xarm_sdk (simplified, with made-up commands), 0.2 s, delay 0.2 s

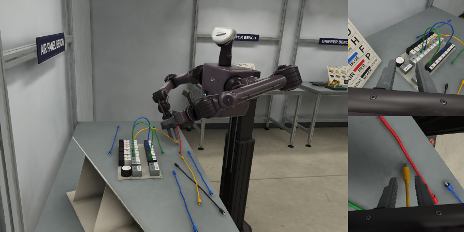R 251 -193 50, -28 27 -92, -58 72 39, 29. L 498 311 346, 44 -76 -47, -87 -50 0, 33. Base. Camera 947 1416 742, -37 -88 -30, -93 38 5
right.set_servo_cartesian([250.9, -192.6, 49.9, 157.2, -2.7, -140.2])
right.set_gripper_position(223)
left.set_servo_cartesian([498.1, 310.6, 345.7, 179.4, -61.8, -59.5])
left.set_gripper_position(256)
base.move(0.0, 0.0, 0.0)

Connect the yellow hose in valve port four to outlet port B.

right.set_servo_cartesian([244.9, -186.2, 29.2, 157.3, -2.6, -139.7])
left.set_servo_cartesian([498.0, 310.2, 345.8, 179.4, -61.8, -59.5])
base.move(0.1, -0.1, 0.0)
